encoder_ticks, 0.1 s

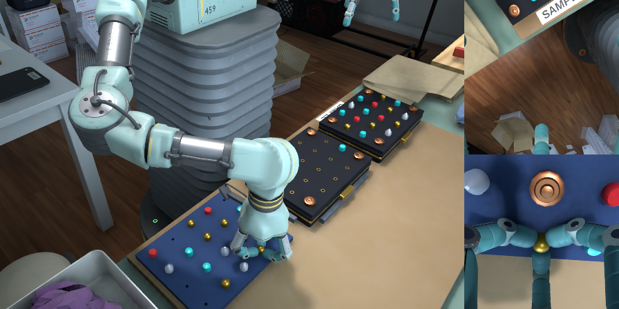R joints 62 46 -73 85 -140 102 118, 529 -318 33, 0 0 -100, 40 91 0, 11, tips 0 -13 132, 11 6 132, -12 6 132. L joints 104 65 -80 131 -117 129 -67, 343 295 304, 0 0 -100, 0 -100 0, 142, tips 0 82 147, 71 -41 147, -71 -41 147. Torso joints 339. Base. Camera 796 -679 661, -53 55 -64, 72 70 1
2757,2573,1222,3011,450,3214,3395,11,0,-13,132,11,6,132,-12,6,132,3228,2789,1136,3540,719,3512,1280,142,0,82,147,71,-41,147,-71,-41,147,339,0,0,2048

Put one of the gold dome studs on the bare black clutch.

2758,2574,1221,3011,451,3215,3394,0,0,-9,129,5,3,128,-4,3,127,3228,2788,1136,3540,719,3512,1281,142,0,82,147,71,-41,147,-71,-41,147,339,0,0,2048
